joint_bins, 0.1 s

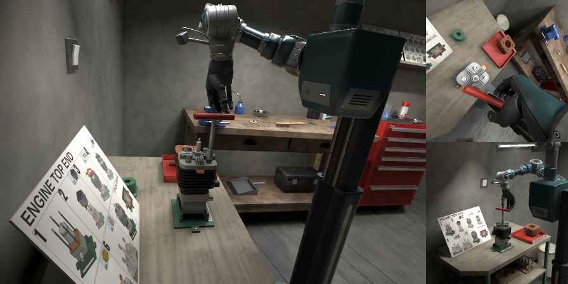R joints 109 26 -102 113 -66 92 -14, 384 8 1148, -23 45 -86, 0 -88 -47, 39, tips 15 20 125, 21 73 125, 4 74 125, -13 74 122, -28 76 109. Torso joints 818. Base. Camera 573 645 1265, -26 -92 -30, -97 23 12

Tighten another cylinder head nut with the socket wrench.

128 129 128 128 128 128 127 101 128 128 128 128 128 128 128 128 128 128 128 128 128 128 128 128 128 128 128
